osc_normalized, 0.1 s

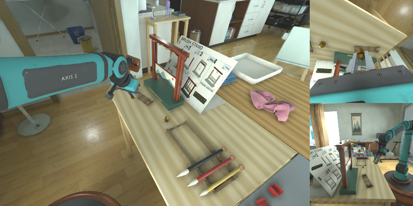R 615 148 128, 43 11 -90, -26 97 0, 21. Camera 250 -283 571, 58 47 -67, 62 -78 -1

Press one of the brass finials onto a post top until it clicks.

[0.088, 0.032, 0.118, -0.004, 0.010, -0.001, 1.00]
